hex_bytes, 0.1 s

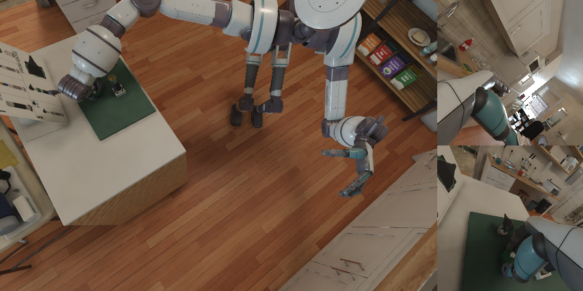R -499 1038 611, 0 100 0, -3 0 100, 29, tips 22 34 152, 30 84 154, 6 82 153. L 476 711 168, -96 5 -27, -26 11 96, 119, tips 21 13 152, 30 -130 154, 6 -130 154. Base. Camera 1070, 10 94 33, 99 -11 0

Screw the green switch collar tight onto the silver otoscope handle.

7FA8067C78008007F2E247F57DF814800800800800800800800800800800800800000800800800800800800800800800800800800
